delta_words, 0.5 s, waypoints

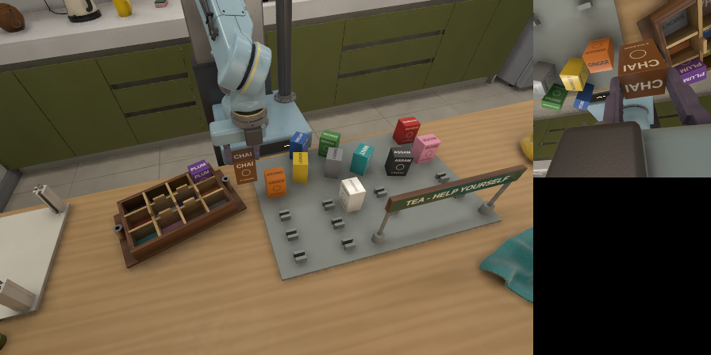R -52 392 443, -1 100 0, -98 -1 -22, 46. Base. Camera 555, -4 72 69, 100 6 0

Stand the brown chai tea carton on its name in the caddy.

R left 128 down 26 near 46 ccw 18 close 3
